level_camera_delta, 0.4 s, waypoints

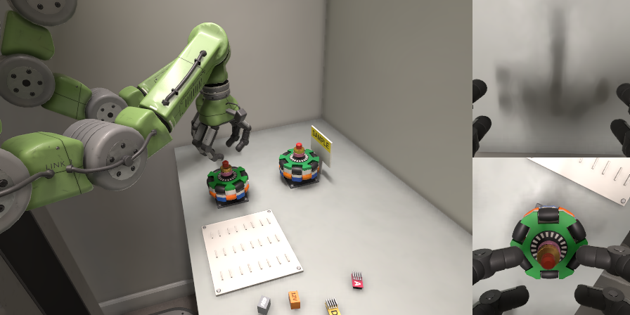R -65 372 648, 0 100 0, -77 1 -64, 40, tips 19 -29 131, 18 27 131, -18 27 130, -18 -27 131. L -110 438 880, 0 100 0, -97 0 -24, 113, tips 18 65 147, 18 -65 147, -18 -65 147, -18 65 146. Base. Camera 513, -5 51 86, 99 10 0

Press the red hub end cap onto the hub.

R548482425500500500505t500498500i500504500m500503500r500496500 L501500499500500500501t500500500i500500500m500500500r500501500 B500500500
